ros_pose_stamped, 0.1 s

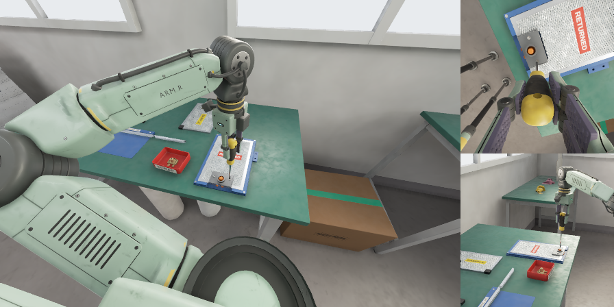R 557 94 193, 0 0 -100, 94 -35 0, 31. Base. Head 13 47. Camera 234 18 530, 67 16 -73, 23 -97 0
pose: {position: {x: 0.5570, y: 0.0939, z: 0.1925}, orientation: {x: -0.822, y: -0.570, z: 0.000, w: 0.000}}
gripper: {position: 0.0308}
base: {forward: 0.0000, left: 0.0000, turn_left: 0.000}
head: {pan: 0.231, tilt: 0.818}

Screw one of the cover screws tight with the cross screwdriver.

pose: {position: {x: 0.5590, y: 0.0944, z: 0.1925}, orientation: {x: -0.656, y: -0.755, z: 0.000, w: 0.001}}
gripper: {position: 0.0216}
base: {forward: -0.0001, left: 0.0000, turn_left: 0.000}
